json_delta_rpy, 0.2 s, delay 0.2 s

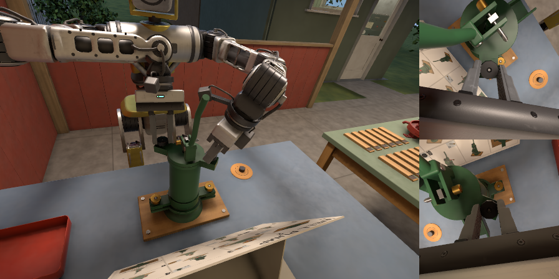R 418 -58 252, 37 -4 -93, -12 -99 0, 27. L 506 44 253, -29 -24 -93, -63 77 0, 27. Base. Camera 846 -137 570, -73 36 -58, 37 92 11

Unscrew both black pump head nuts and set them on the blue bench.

{"right": {"position": {"x": -0.2, "y": 0.8, "z": 0.1}, "rotation": {"roll": 0.0, "pitch": 0.0, "yaw": 22.5}, "grip": 0.00}, "left": {"position": {"x": -1.0, "y": 0.4, "z": 0.0}, "rotation": {"roll": 0.0, "pitch": 0.0, "yaw": 22.7}, "grip": 0.00}}
